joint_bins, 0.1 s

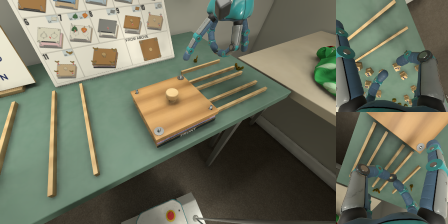R joints 59 60 -64 113 -103 85 -114, 412 -250 916, 0 1 -100, 100 -5 0, 13, tips 0 -14 111, 80 0 120, 0 12 112, -80 0 120. L joints 64 90 -82 138 -101 69 -95, 295 343 929, 0 1 -100, -94 -34 0, 26, tips 0 20 111, 95 0 110, 0 -20 111, -90 0 114. Torso joints 487. Base. Head -20 50. Camera 148 -26 1076, 60 -22 -77, -34 -94 0

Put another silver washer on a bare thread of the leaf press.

126 127 127 145 125 129 137 0 128 128 128 128 128 128 128 128 128 128 128 128 128 128 128 128 128 128 128 52 128 128 128 128 128 128 128 128 128 128 128 128 128 128 128 128 128 128
